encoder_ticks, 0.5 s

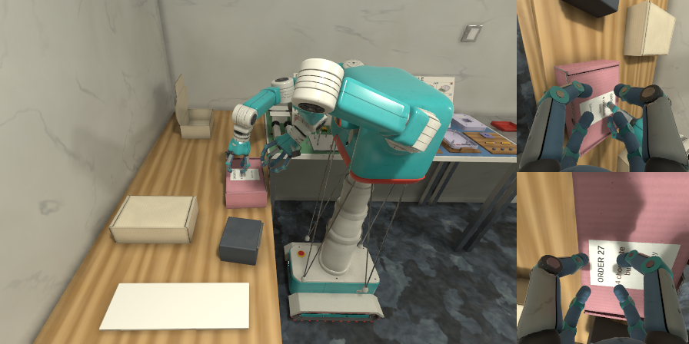R joints 84 5 -68 55 70 -85 -77, 525 55 110, 15 1 -99, -78 62 -11, 47, tips 0 -32 124, 31 0 123, 0 29 124, -31 0 123. L joints 113 40 -108 135 58 -81 -5, 406 138 183, 63 14 -76, 46 73 51, 39, tips 0 27 124, 26 0 124, 0 -26 123, -28 0 124. Torso joints 449. Base. Camera 454 892 692, -1 -81 -59, -100 0 3
3006,2105,1275,2673,2846,1081,1173,47,0,-32,124,31,0,123,0,29,124,-31,0,123,3329,2507,819,3584,2708,1131,1987,39,0,27,124,26,0,124,0,-26,123,-28,0,124,449,0,0,2048

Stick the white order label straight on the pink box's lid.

2967,2125,1285,2769,2884,1020,1229,49,0,-31,123,32,0,123,0,31,123,-32,0,124,3296,2832,765,3485,2943,1458,1507,84,0,49,124,49,0,124,0,-49,123,-49,0,123,449,0,0,2048
